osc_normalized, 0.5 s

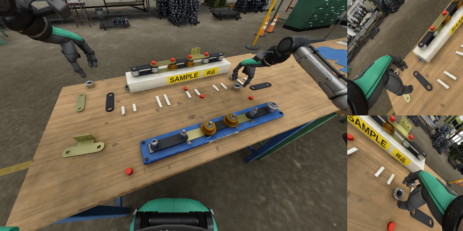R 669 -333 53, 1 0 -100, 94 34 1, 53, tips 15 13 124, 24 81 125, 6 81 125, -10 40 66, -21 39 60. L 549 302 183, 0 0 -100, -100 0 0, 54, tips 15 -12 125, 24 -81 125, 6 -81 126, -10 -40 66, -21 -39 60. Base. Head 0 40. Camera 162 0 390, 64 0 -77, 0 -100 0

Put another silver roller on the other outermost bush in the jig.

[0.003, 0.009, -0.179, -0.007, 0.000, 0.000, -0.11, 0.000, 0.000, 0.000, 0.000, 0.000, 0.000, 0.000, 0.000, 0.000, 0.000, 0.000, 0.000, 0.000, 0.000, 0.000, 0.000, 0.000, 0.000, 0.000, 0.000, 0.000, -0.12, 0.000, 0.000, 0.000, 0.000, 0.000, 0.000, 0.000, 0.000, 0.000, 0.000, 0.000, 0.000, 0.000, 0.000, 0.000, 0.000, 0.000, 0.000, 0.000, 0.000]
